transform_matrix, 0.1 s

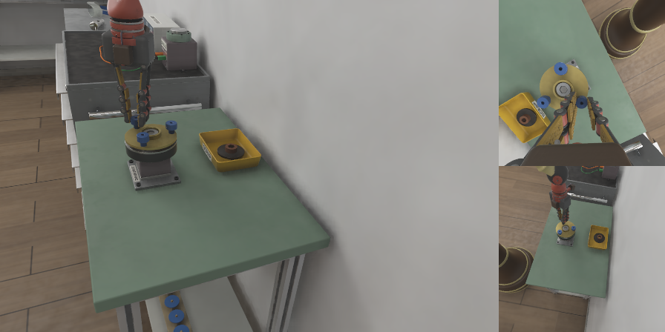R 598 280 140, 0 0 -100, -96 27 0, 22. Camera 662 -508 507, 22 81 -54, 97 -21 9
matrix: -0.272 -0.962 0.001 0.598 -0.962 0.272 0.003 0.280 -0.003 0.000 -1.000 0.140; gripper: 0.022

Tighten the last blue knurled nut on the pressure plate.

matrix: -0.676 -0.737 -0.001 0.598 -0.737 0.676 0.005 0.280 -0.003 0.004 -1.000 0.140; gripper: 0.000
